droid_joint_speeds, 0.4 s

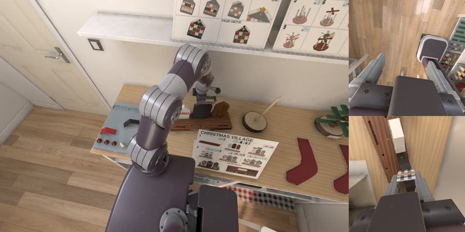R joints 113 35 30 80 13 26 -136, -101 -625 264, 3 -18 -98, 20 -96 18, 37. L joints 48 19 21 107 0 33 -48, 299 453 341, 0 0 -100, 0 -100 0, 94. Torso joints 882. Base. Head -80 59. Camera -49 -68 962, 9 -51 -86, -98 -17 0

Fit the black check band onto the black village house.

[-0.01, 0.07, 0.00, -0.06, 0.01, -0.01, -0.02, 0.63, 0.00, 0.00, 0.00, 0.00, 0.00, 0.00, 0.00, 0.00, 0.000, 0.000, 0.000, 0.000, 0.00, 0.00]
